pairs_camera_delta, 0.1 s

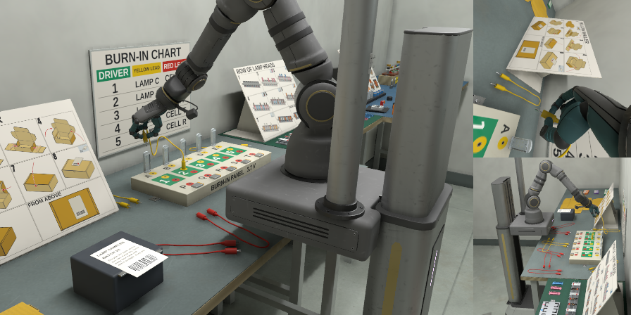R -246 -52 1210, -22 74 64, -92 7 -39, 1, tips 15 28 90, 16 47 92, 5 37 53. Base. Camera 499, 2 -95 -32

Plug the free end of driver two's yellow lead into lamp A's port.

position x=+0 y=-7 z=+28 rotation rx=+8.9 ry=-6.9 rz=+2.4 grip=-1 thumb thumb_x=+1 thumb_y=+12 thumb_z=-6 index index_x=+1 index_y=-11 index_z=-7 middle middle_x=+0 middle_y=+0 middle_z=+0 | base forward=+0 left=+0 turn_left=+0.0
